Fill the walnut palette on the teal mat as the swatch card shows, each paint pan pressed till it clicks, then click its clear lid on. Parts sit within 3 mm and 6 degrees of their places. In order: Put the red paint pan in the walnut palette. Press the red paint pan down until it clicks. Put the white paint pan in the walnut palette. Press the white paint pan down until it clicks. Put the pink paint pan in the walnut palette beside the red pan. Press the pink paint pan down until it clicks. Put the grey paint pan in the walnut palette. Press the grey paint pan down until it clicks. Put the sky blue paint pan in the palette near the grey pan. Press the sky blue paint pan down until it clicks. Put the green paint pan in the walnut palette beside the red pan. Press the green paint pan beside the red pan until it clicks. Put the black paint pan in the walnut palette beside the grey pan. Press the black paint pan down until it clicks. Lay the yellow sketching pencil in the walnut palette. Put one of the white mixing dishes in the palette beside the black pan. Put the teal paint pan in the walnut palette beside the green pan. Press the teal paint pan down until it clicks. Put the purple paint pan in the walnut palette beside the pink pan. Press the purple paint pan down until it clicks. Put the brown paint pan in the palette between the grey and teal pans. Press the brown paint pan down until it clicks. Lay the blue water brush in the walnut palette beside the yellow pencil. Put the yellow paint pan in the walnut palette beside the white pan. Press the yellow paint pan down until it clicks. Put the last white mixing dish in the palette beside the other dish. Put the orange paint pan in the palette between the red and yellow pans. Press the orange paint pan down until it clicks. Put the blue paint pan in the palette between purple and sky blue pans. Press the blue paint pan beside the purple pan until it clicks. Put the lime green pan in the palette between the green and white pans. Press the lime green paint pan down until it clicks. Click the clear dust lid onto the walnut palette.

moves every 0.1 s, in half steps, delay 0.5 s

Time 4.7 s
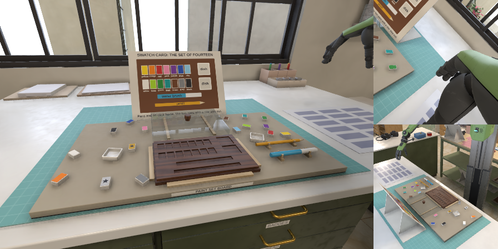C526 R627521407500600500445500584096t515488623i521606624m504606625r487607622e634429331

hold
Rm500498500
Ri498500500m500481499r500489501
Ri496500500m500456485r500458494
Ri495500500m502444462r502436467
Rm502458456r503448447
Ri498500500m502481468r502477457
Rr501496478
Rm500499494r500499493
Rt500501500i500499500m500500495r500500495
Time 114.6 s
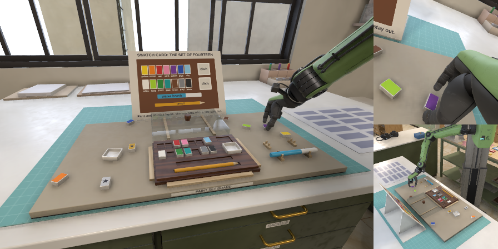C526 R573577406482598509515494599024t515520624i515574626m506543574r490540566e607476339

Rt500505500i500493500
Rt500505500i500494499
hold
Rt500503499i500494498
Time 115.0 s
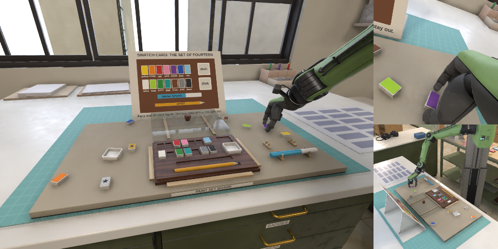C526 R573578406479597509516495599024t515520624i515574626m506543574r490540566e608477338

Rt500508498i501490498m500500498r500500498
Rt501513496i502486496m500500497r500500497
R500496500500498500500m500500497
R496480499498494496500t501514497m500500497r500500497
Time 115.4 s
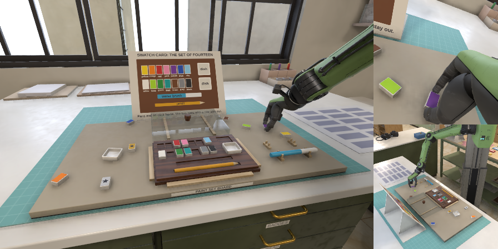C526 R573578406479597509516495599016t515524625i515567626m506543574r490540566e608477338

R491466498495490493500m500500497r500500497
R484470494494482492500m500500497
R482486493494476492500m500500497r500500497
R488494495497482495500
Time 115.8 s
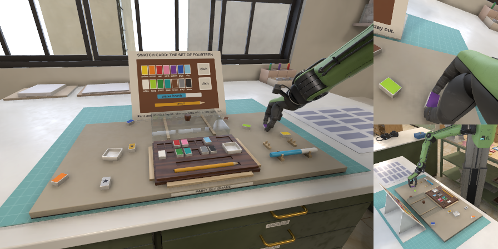C526 R573578406479597509516495599015t515525624i515565625m507543572r490540564e608477338

Rm500500497r500501497
R501498498500498500500
hold
R500500500m500501498r500501499 B500500499
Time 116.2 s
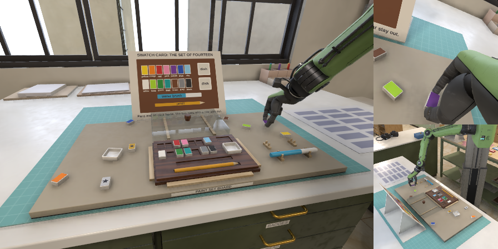C526 R572573406483598504509497600014t515525624i515565625m507544568r490540561e605468343

R500500500500500500500 B500500489
B500500472
B500500456
R504500498 B500500452
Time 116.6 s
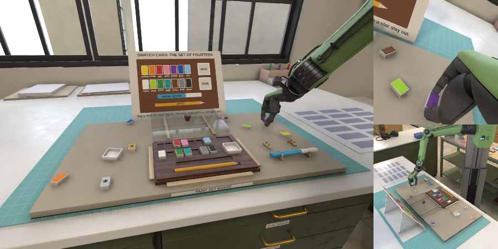C526 R571572405485599501501499600014t515525624i515565625m507544565r490541557e604466345

B500500460
B500500478
hold
R493498502
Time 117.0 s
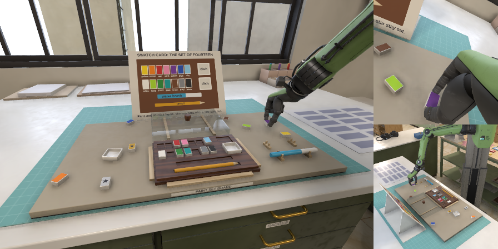C526 R576572404485599502504499600015t515525624i515565625m507545563r490542556e608466343

hold
hold
hold
hold
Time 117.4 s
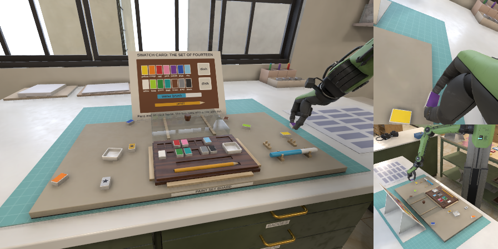C526 R596573400485599503515499599015t515525624i515565625m507545563r490542556e619466335

hold
R457496492505494494500
R418492483512488489500
R396492474513486490500
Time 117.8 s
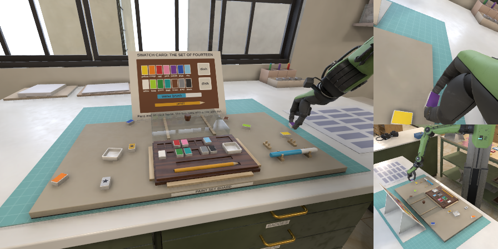C526 R594572400485599503514499599015t515525624i515565625m507545563r490542556e619466336

R396496472511488496500
R394500467508490499500
R395500466506492502500
R397498467503492503500
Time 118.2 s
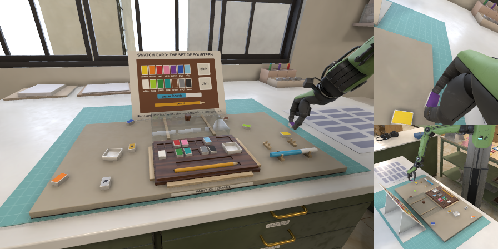C526 R592572400486599505513497599015t515525624i515565625m507545563r490542556e619467336

R397496467503490503500
R397494467500490503500
R397494467500492503500
R397492467497492503500
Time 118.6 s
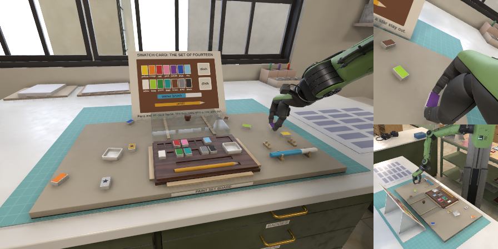C526 R571571394490599512504489599015t515525624i515565625m507545563r490542556e620479329

R398492466496490502500
R399492467494490500500
R397492467493490499500
R395494469490488497500
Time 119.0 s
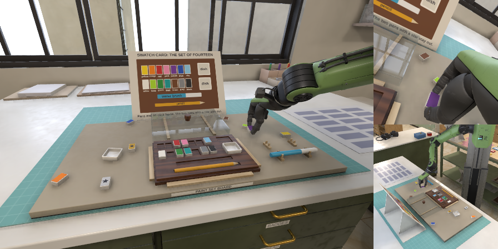C526 R550570387488598513498487599015t515525624i515565625m507545563r490542556e615496321

R397496470488486492500
R407506473485484487500
R422512478483484486500
R452510485488490490500
